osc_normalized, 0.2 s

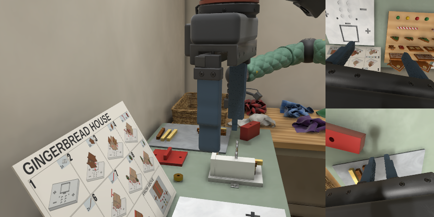R 684 -203 69, 0 0 -100, -19 98 0, 22. L 519 631 346, 0 0 -100, 0 100 0, 110. Base. Camera 436 969 453, 42 -87 -25, -90 -43 -2

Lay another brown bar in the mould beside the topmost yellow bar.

[0.132, -0.257, -0.030, 0.000, 0.000, 0.000, 0.61, -0.001, -0.001, 0.002, 0.000, 0.000, 0.000, -1.00, 0.000, 0.000, 0.000]
